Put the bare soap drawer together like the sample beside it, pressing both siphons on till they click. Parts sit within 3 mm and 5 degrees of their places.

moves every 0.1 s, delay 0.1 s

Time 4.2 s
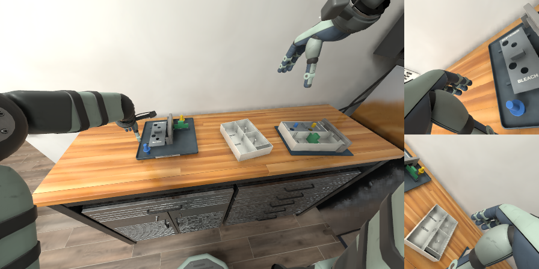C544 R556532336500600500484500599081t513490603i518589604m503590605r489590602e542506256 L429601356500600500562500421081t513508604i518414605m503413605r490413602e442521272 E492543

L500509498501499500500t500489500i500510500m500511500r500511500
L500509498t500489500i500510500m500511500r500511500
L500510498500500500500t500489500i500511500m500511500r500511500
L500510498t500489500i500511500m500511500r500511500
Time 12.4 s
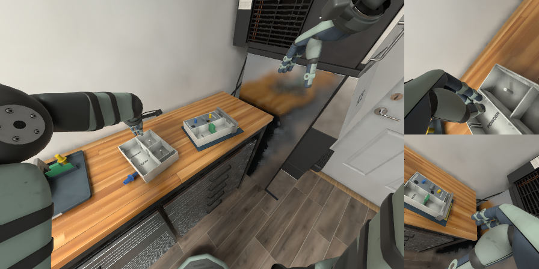C544 R556532336500600500484500599081t513490603i518589604m503590605r489590602e543506256 L433601360500600500562500422004t513471606i518444608m504465595r491464596e447523274 E492543

Lt501530497i497473495m501496475r500500467
Lt501520496i497486496r500496482
hold
Lr500498497
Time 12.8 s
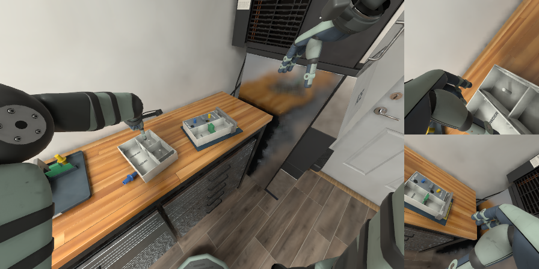C544 R556532336500600499484500599081t513490603i518589604m503590605r489590602e542506256 L433601360500600500562500422056t512508604i514413605m505464563r492468558e445523274 E492543

L498500494501499499500t501498501i499504501m500499499r500498498
L496501482504495497500t501493501i499508501
L494502470507490496500t500489501i499511501
L492504462509488494500t500489500i500510500
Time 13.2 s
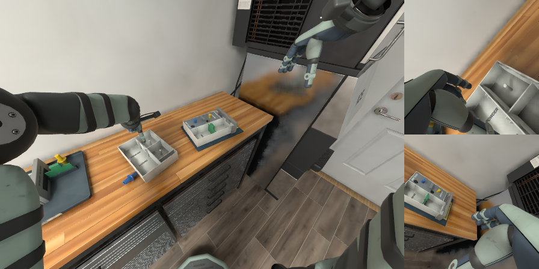C545 R556532336500600499484500599081t513490603i518589604m503590605r489590602e542506256 L432601355503600504566501425054t513507604i513418605m505463562r492466556e444521272 E492543

L490505458510486493500t500492500i500510500
L490505457510486493500t500496499i500510500
L491505458509486493500t500496498i500511500
L491505458509485492500t500493500i500511500
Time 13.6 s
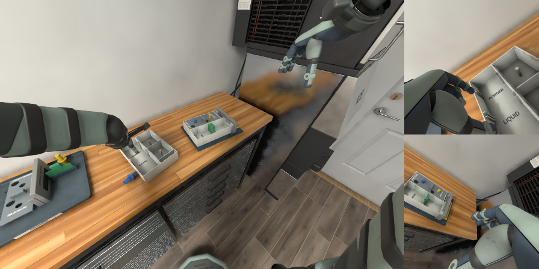C544 R556532336500600500484500599081t513490603i518589604m503590605r489590602e542506257 L428604336511597523582504443036t513496605i513432605m505463562r492466556e436513259 E492543

L491506459509485493500t500490500i500505500
L493509463509486493500t500489500i500504500
L494513470508488494500t500499500i500503500
L496518480505493497500t500502500i500501500
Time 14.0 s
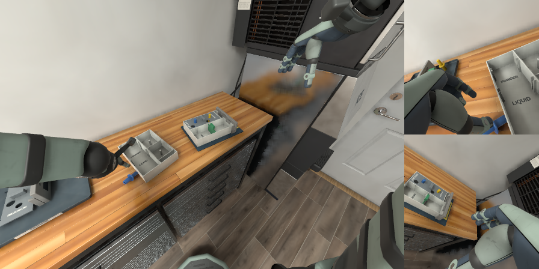C544 R556532336500600500484500599081t513490603i518589604m503590605r489590602e542506257 L425608321515591539593501462022t513486605i513439605m505463562r492466556e433511253 E492543

L498523489501498499500t499500500i500501500
L499526496t500495500
L500526499
L500523499t500497500i500503500
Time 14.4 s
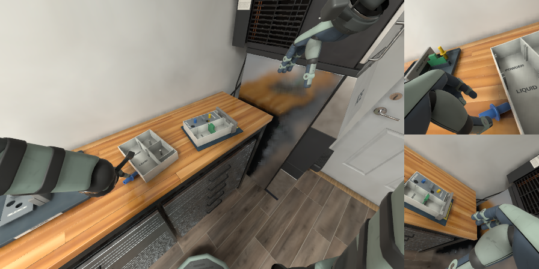C544 R556532337500600500484500599081t513490603i518589604m503590605r489590602e542506257 L424618318515591540593500464022t512485605i513439605m505463562r492466556e433514259 E492543

L500519498t500498500i500499500
L500510498i500499500
L500502498
Lt500499500
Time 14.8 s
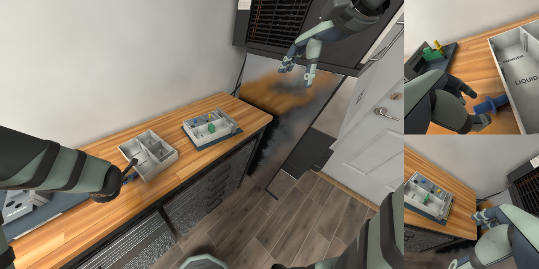C544 R556532336500600500484500599081t513490603i518589604m503590605r489590602e542506256 L424625318515591540593500464019t513483605i513439605m505463562r492466556e434519267 E492543

hold
L500501501
L500505506501500500500
L500509510
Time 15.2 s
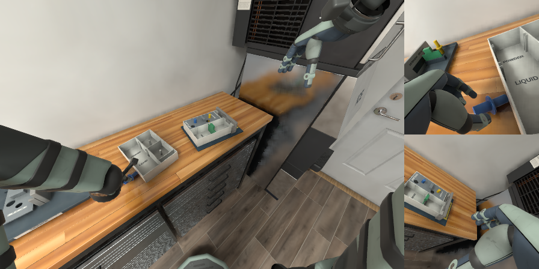C544 R556532336500600500484500599081t513490603i518589604m503590605r489590602e542506257 L424625319515590540593500464019t513482605i513439605m505463562r492466556e434519268 E492543

L500511512
L500511511501500500500
L501509508
L501507505
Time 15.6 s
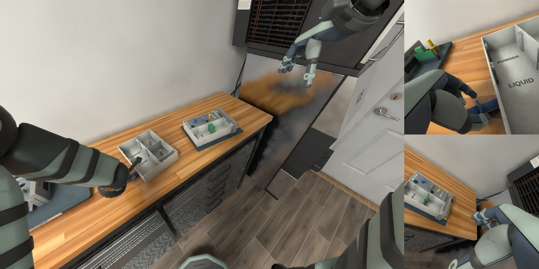C544 R556532336500600499484500599081t513490603i518589604m503590605r489590602e542506256 L424630324515590541593501464019t513482605i513439605m505463562r492466556e434524273 E492543

L501507503
L501507502
L502507502
L502507502
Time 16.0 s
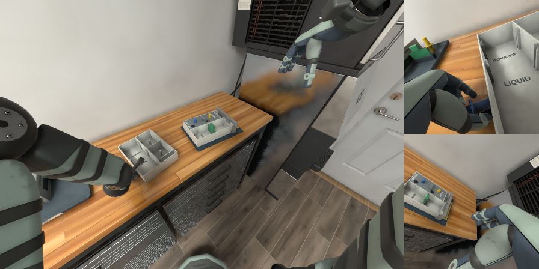C544 R556532336500600500484500599081t513490603i518589604m503590605r489590602e542506257 L425634326515590541593501464019t513482605i513439605m505463562r492466556e435528278 E492543

hold
Lt500499500i500501500m500500501
Lt500495500i500504500
R500500500 Lt500494500i500505500
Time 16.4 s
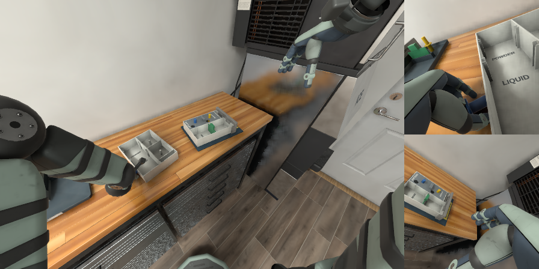C544 R556532336500600500484500599081t513490603i518589604m503590605r489590602e542506257 L425634327515590541593501464018t513482605i513439605m505463561r492466555e436528279 E492543

Li500505500
Lt500495500i500505500
Lt500496500i500505500
Lt500495500i500506500
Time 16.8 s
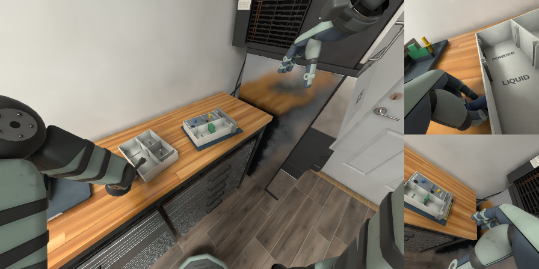C544 R556532337500600500484500599081t513490603i518589604m503590605r489590602e542506257 L425634327515590541593501464009t513475605i513445606m505463561r492466555e436528279 E492543

Lt499495500i500506500
Lt500499500i501506500
Lt500495498i501505498
Lt501490496i502509496m500500499r500500498
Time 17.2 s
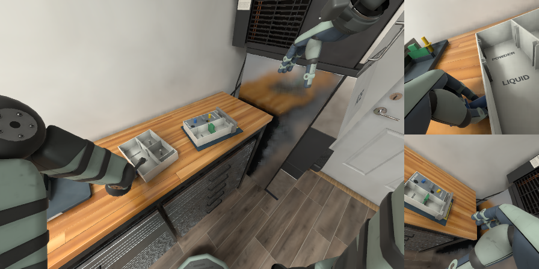C544 R556532337500600500484500599081t513490603i518589604m503590605r489590602e542506257 L425634327515590541593501464005t513474605i513449606m505463561r492466555e436528279 E492543

Lt501485495i502513495m500500497
Lr500500498
L500493500t501487496m500500497r500500498
L500483500r500500498
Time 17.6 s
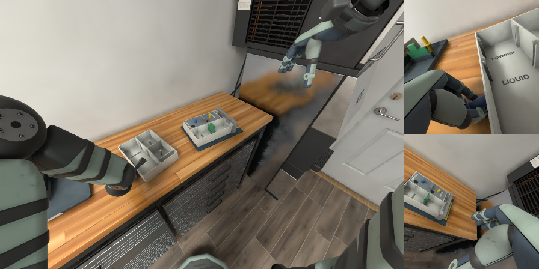C544 R556532336500600500484500599081t513490603i518589604m503590605r489590602e542506257 L425634327515590541593501464003t512472604i513450605m505463558r492466553e436528278 E492543

L501476499m500500497r500500498
L501474498
L501473499m500500498r500500498
L501474499m500500498
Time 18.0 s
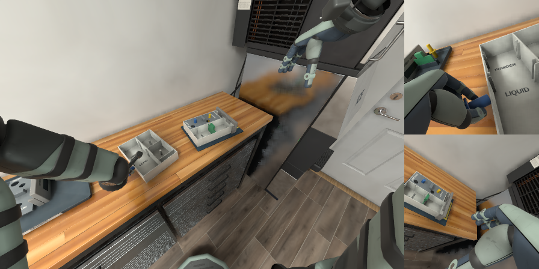C544 R556532336500600500484500599081t513490603i518589604m503590605r489590602e542506257 L425624327515590541593501464003t512472604i513450606m505463556r492466551e435522271 E492543

L500475499
L500474499t503488496m500499498r500499498
L499474498e492489478
L497475496e491490478
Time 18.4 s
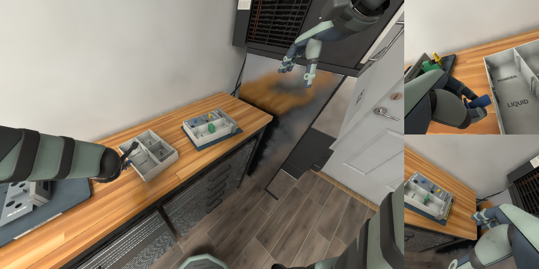C544 R556532336500600499484500599081t513490603i518589604m503590605r489590602e542506257 L425611326515590541593501464003t513472604i513450606m506462553r492465548e433514259 E492543

L496481494500496499500e501492485
L495488493500490500500t501488496i502512495r500499499e511495494
L495492493500485500500e516498502
L496495493500483500500e518499505
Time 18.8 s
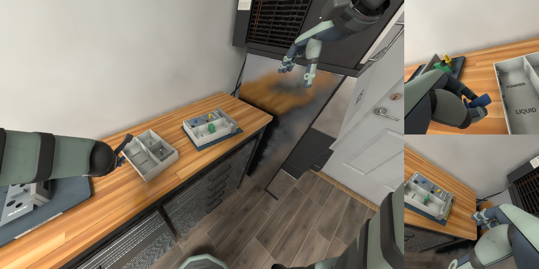C544 R556532337500600500484500599081t513490603i518589604m503590605r489590602e542506257 L422605324510590543597500476004t513472604i513450605m506462553r492464547e436511255 E492543

L495497492500482501500e517501507
L494498490499482501500e515502507
L493498490500482500500
L492499489500482500500
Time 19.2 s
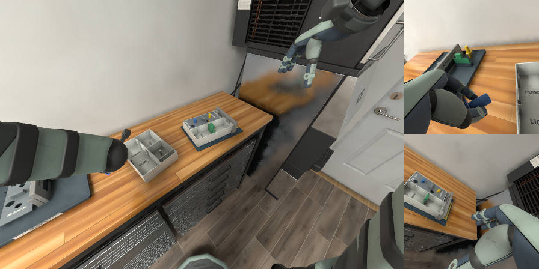C544 R556532336500600499484500599081t513490603i518589604m503590605r489590602e542506257 L420604321499590543600500500003t513472604i513450605m506462553r492464547e441511256 E492543

L492500489500482500500
L493500490500482500500
L493500490499482500500
L493500490499482500500
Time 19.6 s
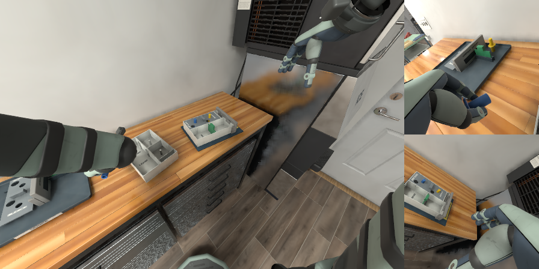C544 R556532336500600500484500599081t513490603i518589604m503590605r489590602e542506257 L416604316486590541595500531003t513472604i513450605m506462553r492464547e446513260 E492543

L494501491500482500500
L494502492500482501500
L495503493499483500500
L496504494500485500500
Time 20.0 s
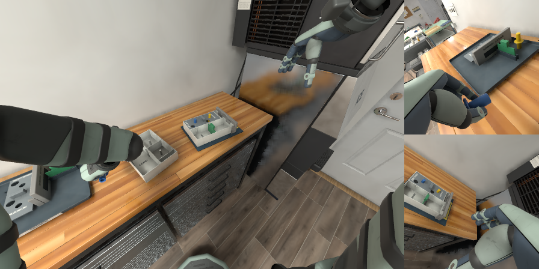C544 R556532336500600500484500599081t513490603i518589604m503590605r489590602e542506257 L413605313477590536585501553003t513472604i513450605m506462553r492464547e448515264 E492543

L496510494500490500500
L495516493
L496519495
L498520496
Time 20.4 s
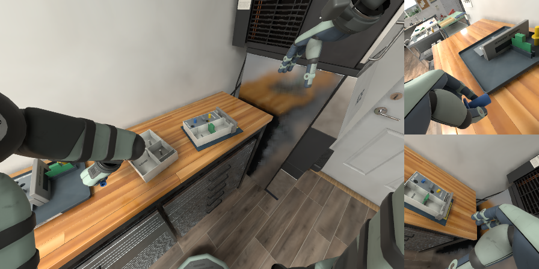C544 R556532336500600500484500599081t513490603i518589604m503590605r489590602e542506257 L411611311473591533578501563003t513472604i513450605m506462553r492464547e447518268 E492543

L499520498
L500520499
L501521499
L500521499
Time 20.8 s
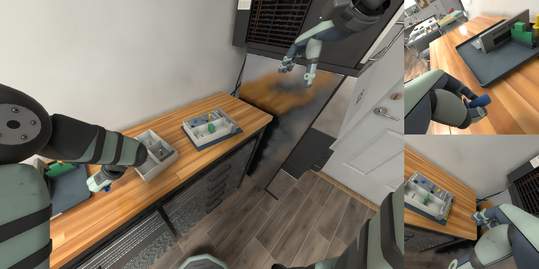C544 R556532336500600500484500599081t513490603i518589604m503590605r489590602e542506257 L411620311473591533578500563003t513472604i513450605m506462553r492464547e446523274 E492543

L500519499
L500518498
L500512498
hold
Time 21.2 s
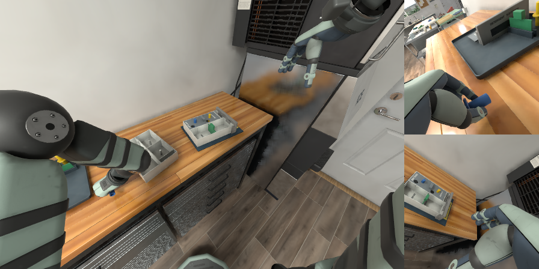C544 R556532336500600500484500599081t513490603i518589604m503590605r489590602e542506256 L411629311473591532578500563003t513472604i513450605m506462553r492464547e445529280 E492543

L500500499
hold
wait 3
L499500499
hold
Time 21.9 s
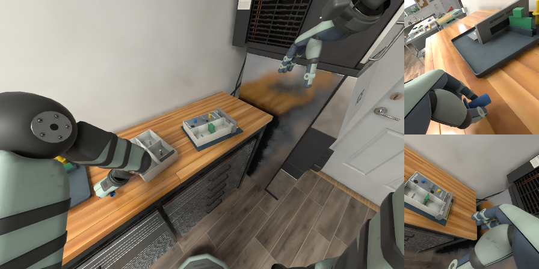C544 R556532336500600500484500599081t513490603i518589604m503590605r489590602e542506257 L411629311473591533578500563003t513472604i513450605m506462553r492464547e445529281 E492543

hold
hold
L500501499
L500503499
L500505499
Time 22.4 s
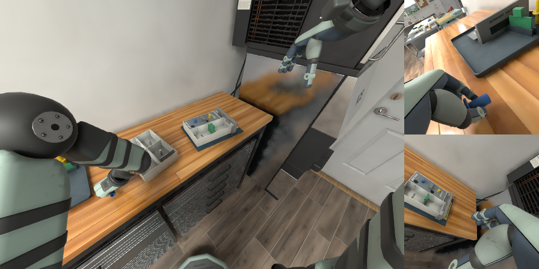C544 R556532336500600500484500599081t513490603i518589604m503590605r489590602e542506257 L411630311473591533578500563003t513472604i513450605m506462553r492464547e445530281 E492543

L500505499
L500505499
L500505499
L500505498
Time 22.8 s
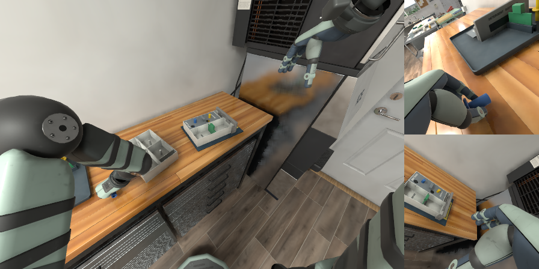C544 R556532336500600500484500599081t513490603i518589604m503590605r489590602e542506256 L411632311473591533578500563003t513472604i513450605m506462553r492464547e445531282 E492543

L500505498
L500505499
L500505499
L499505499
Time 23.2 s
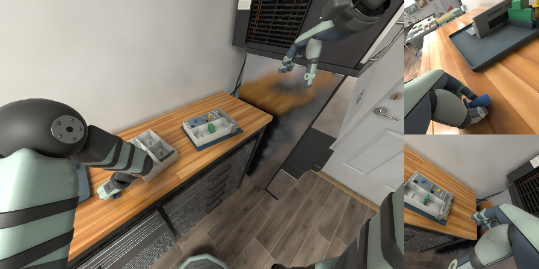C544 R556532336500600500484500599081t513490603i518589604m503590605r489590602e542506257 L411635311473591533578500563003t513472604i513450605m506462553r492464547e445533284 E492543

L500499499
hold
hold
hold
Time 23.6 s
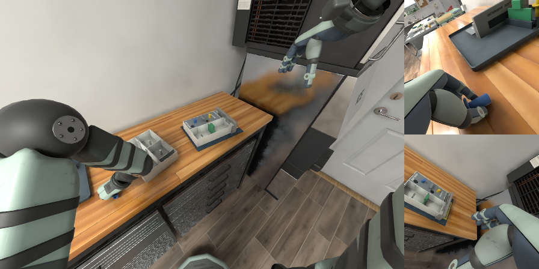C544 R556532336500600500484500599081t513490603i518589604m503590605r489590602e542506257 L411635311473591533578500563003t514472604i513450605m506462553r492464547e445534284 E492543

hold
hold
L499499498t500491497i501510497
Lt500496499i501504499
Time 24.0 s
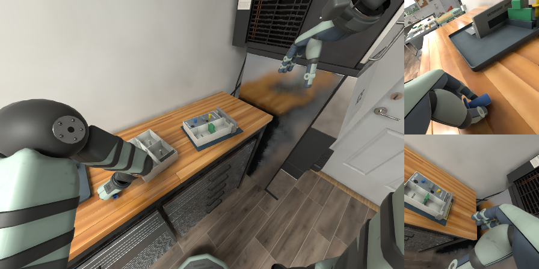C544 R556532336500600500484500599081t513490603i518589604m503590605r489590602e542506257 L411635311473591533578500563003t513472604i513450605m506462553r492464547e445534284 E492543

Lt500501500i500499500
hold
hold
Lt500501500i500499500
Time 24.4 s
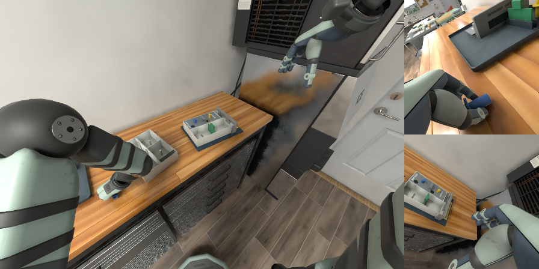C544 R556532336500600500484500599081t513490603i518589604m503590605r489590602e542506256 L411635311473591533578500563006t513474604i513448605m506462553r492464547e445533284 E492543

Lt500502500i500498500
Lt500507500i500493500m500500502r500501502
Lt500509500i500491500m500501505r500501504
Lm500500505r500501504
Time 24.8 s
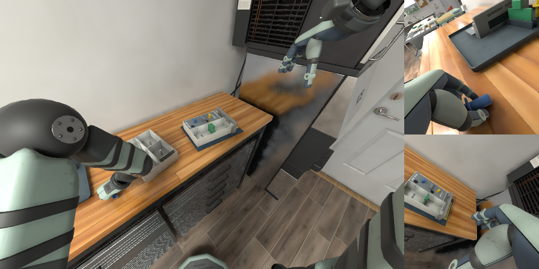C544 R556532336500600500484500599081t513490603i518589604m503590605r489590602e542506256 L411635311473591533578500563014t513479604i513442605m506462555r492465549e445533284 E492543

Lm500500505r500501505
Lm500500505r500501505
Lm500501504
L501494498m500500502
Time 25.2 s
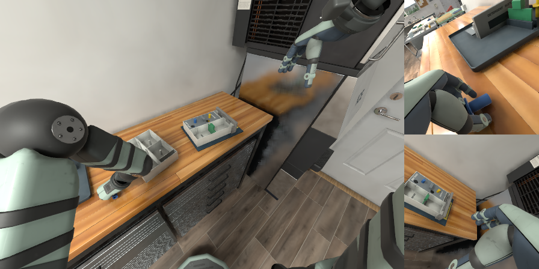C544 R556532336500600500484500599081t513490603i518589604m503590605r489590602e542506257 L411635311473591533578500563020t513483604i513438605m506463561r492466554e445533284 E492543

L501487497m500500502r500500502
L502483496r500500501
L502482496
L502478497
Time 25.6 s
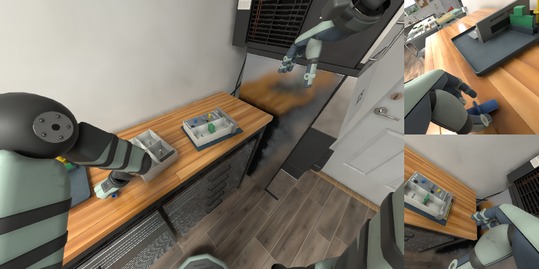C544 R556532336500600500484500599081t513490603i518589604m503590605r489590602e542506256 L412628310473591533578500563020t513483604i513438605m506463563r492466556e445528279 E492543

L501473498
L500467498
L500461498
L500464499498500498500
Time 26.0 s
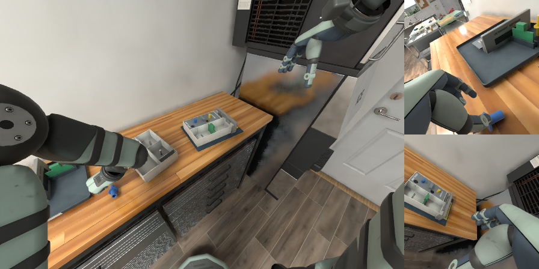C544 R556532336500600500484500599081t513490603i518589604m503590605r489590602e542506256 L412616309473591533578500563020t513483604i513438605m506463563r492466556e446522273 E492543

L500471499494500495500
L498480500490500492500
L497487501487500490500
L498491502486500489500
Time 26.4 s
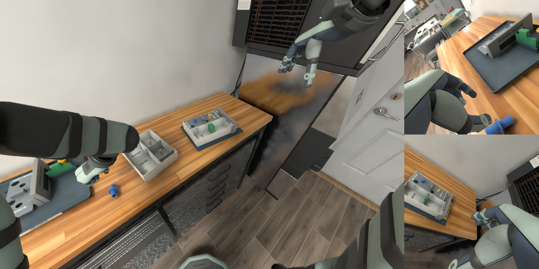C544 R556532336500600500484500599081t513490603i518589604m503590605r489590602e542506257 L412605310482596522578500562020t513483604i513438605m506463563r492466556e446516266 E492543

L498492502487500489500
L499493500489500490500
L500494499491500492500
L500496499494500496500
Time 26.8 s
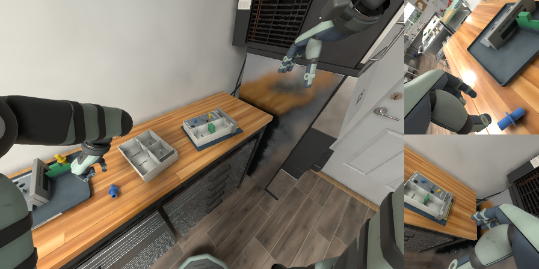C544 R556532336500600500484500599081t513490603i518589604m503590605r489590602e542506256 L412601310499600502578499562020t513483604i513438605m506463563r492466556e447518268 E492543

hold
hold
hold
hold
Le504501501
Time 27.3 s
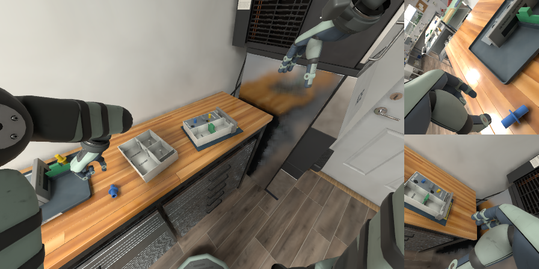C544 R556532336500600500484500599081t513490603i518589604m503590605r489590602e542506256 L412601310500600500578500562020t513483604i513438605m506463563r492466556e448519269 E492543

Le508500500
Lt500499500e511500499
L499500499501504498500t500497500i500503500
L499500499502509496500t500499500i499500500
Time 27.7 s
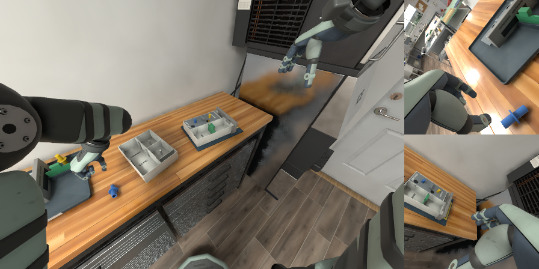C544 R556532336500600500484500599081t513490603i518589604m503590605r489590602e542506256 L412601310501600501580499560019t513482604i513439605m506463563r492466556e450518268 E492543

L498500500502514494500t500498500i500502500
L497501500502516493500t499500500i499500500
L497501501503517492500
L498501501503517492500t500501500
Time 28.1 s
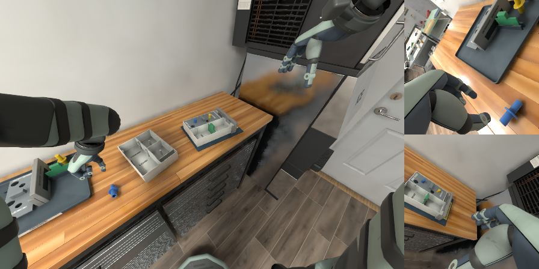C544 R556532336500600500484500599081t513490603i518589604m503590605r489590602e542506257 L411602311511599503591489540018t513481604i512440605m506463563r492466556e445514262 E492543

L498500501503517493500
L498500501503517493500
L498501501502516493500
L498501501502517493500
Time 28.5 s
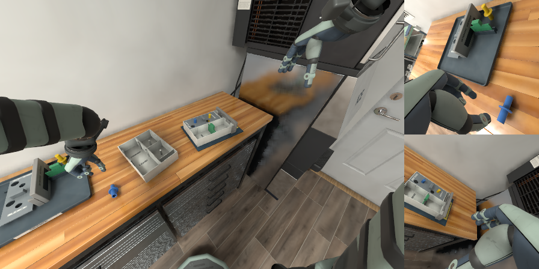C544 R556532336500600500484500599081t513490603i518589604m503590605r489590602e542506257 L411602312521598502596479518018t513482604i512440605m506463563r492466556e440512257 E492543

L498500502503517493500
L498501501503516493500
L499501501503517493500
L499501502503517492500
